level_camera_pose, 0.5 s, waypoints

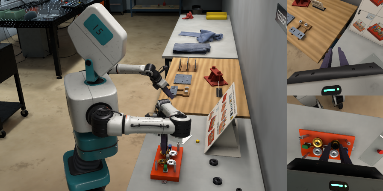R 78 989 1428, 0 100 0, 21 0 98, 34. L 144 899 1886, 50 82 28, 49 -1 -87, 25. Base. Camera 1059, -1 43 90, 100 3 0
R520747607500600500521500598034 L536725721550582528549499413025 B500500500

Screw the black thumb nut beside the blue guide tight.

R520747607500600500425500566034 L536725722
